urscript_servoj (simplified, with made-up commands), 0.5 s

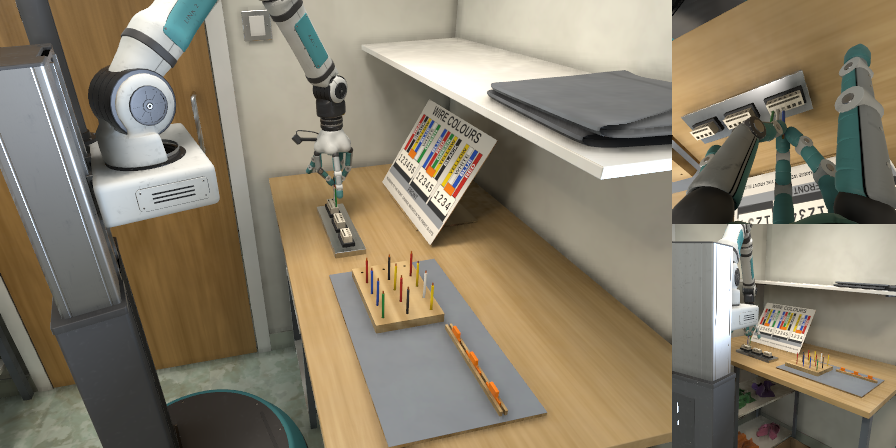R joints -20 39 108 0 32 19, 533 176 116, 0 0 -100, 100 1 0, 1, tips 0 -8 146, 98 -32 141, 5 6 147, -6 6 147, -90 -29 145. Torso joints 774. Base. Camera 23 -912 630, 37 80 -48, 90 -44 -4
servoj([-0.3543, 0.6853, 1.8914, 0.0036, 0.5656, 0.3363])
rq_move(253)
set_thumb([0.000, -0.008, 0.146])
set_index([0.098, -0.032, 0.141])
set_middle([0.005, 0.006, 0.147])
set_ring([-0.006, 0.006, 0.147])
set_little([-0.090, -0.029, 0.145])
set_torso([0.774])
set_base([0.000, 0.000, 0.0000])

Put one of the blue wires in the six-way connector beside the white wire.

servoj([-0.3575, 0.7144, 1.8862, 0.0037, 0.5417, 0.3394])
rq_move(255)
set_thumb([0.000, -0.004, 0.143])
set_index([0.099, -0.033, 0.140])
set_middle([0.002, 0.003, 0.145])
set_ring([-0.002, 0.000, 0.142])
